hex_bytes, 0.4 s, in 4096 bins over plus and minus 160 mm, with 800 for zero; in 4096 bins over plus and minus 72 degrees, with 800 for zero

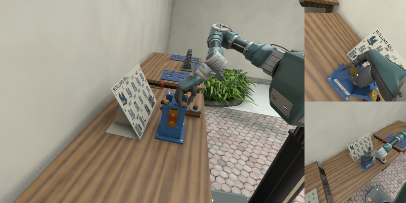R 178 378 677, 0 100 0, -100 0 -8, 17, tips 13 30 124, 25 61 126, 6 63 125, -10 43 56, -22 42 51. Base. Camera 1362, 4 49 87, 100 -8 0

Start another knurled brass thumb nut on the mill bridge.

8128007F480980FCFEFB88047DC81980280C80180080D80E800800800800800800800800800
